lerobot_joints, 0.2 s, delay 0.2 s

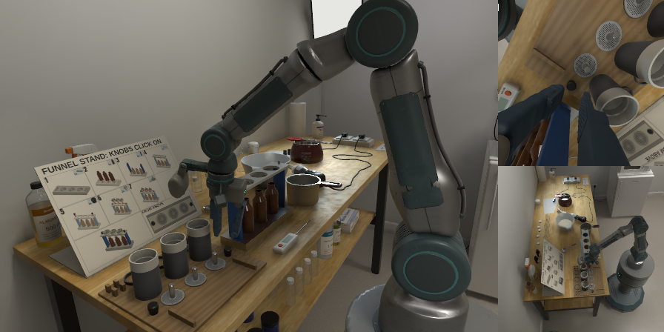R joints -6 10 118 -9 44 84, 499 25 84, 16 -9 -98, 94 32 13, 30. Torso joints 107. Base. Camera 29 628 484, 50 -81 -29, -86 -52 -4
{"j1.pos": -6.2, "j2.pos": 9.8, "j3.pos": 117.7, "j4.pos": -8.6, "j5.pos": 44.0, "j6.pos": 83.9, "grip.pos": 33, "t1.pos": 106.9, "forward.pos": 0.0, "left.pos": 0.0, "turn_left.pos": 0.0}

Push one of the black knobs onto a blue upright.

{"j1.pos": -6.1, "j2.pos": 11.7, "j3.pos": 119.8, "j4.pos": -9.2, "j5.pos": 39.8, "j6.pos": 84.7, "grip.pos": 33, "t1.pos": 107.0, "forward.pos": 0.0, "left.pos": 0.2, "turn_left.pos": 0.0}
